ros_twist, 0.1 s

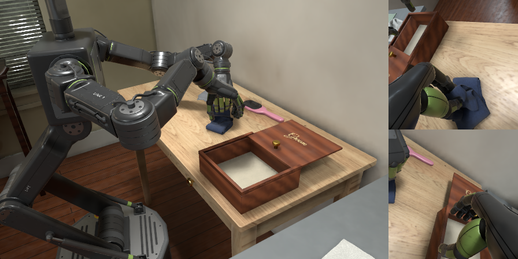R 483 -212 167, -1 1 -100, 99 11 -1, 60, tips 15 9 125, 21 84 125, 4 84 126, -13 85 122, -27 87 109. L 522 2 80, 3 14 -99, 25 96 14, 3, tips 15 -37 125, 21 -55 126, 4 -55 125, -13 -48 122, -28 -49 109. Base. Camera 252 -1089 647, 13 85 -51, 98 -18 -6

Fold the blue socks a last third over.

right_twist: {linear: {x: 0.000, y: 0.000, z: 0.000}, angular: {x: 0.00, y: 0.00, z: 0.00}}
right_gripper: {position: 0.060}
right_thumb: {thumb_x: 0.000, thumb_y: 0.000, thumb_z: 0.000}
right_index: {index_x: 0.000, index_y: 0.000, index_z: 0.000}
right_middle: {middle_x: 0.000, middle_y: 0.000, middle_z: 0.000}
right_ring: {ring_x: 0.000, ring_y: 0.000, ring_z: 0.000}
right_little: {little_x: 0.000, little_y: 0.000, little_z: 0.000}
left_twist: {linear: {x: -0.034, y: -0.085, z: -0.088}, angular: {x: 0.20, y: -0.04, z: -0.33}}
left_gripper: {position: 0.000}
left_thumb: {thumb_x: -0.003, thumb_y: 0.043, thumb_z: 0.014}
left_index: {index_x: 0.001, index_y: -0.032, index_z: 0.008}
left_middle: {middle_x: 0.003, middle_y: -0.024, middle_z: 0.006}
left_ring: {ring_x: 0.000, ring_y: -0.028, ring_z: 0.004}
left_little: {little_x: -0.007, little_y: -0.029, little_z: 0.005}
cmd_vel: {linear: {x: 0.000, y: 0.000}, angular: {z: 0.00}}
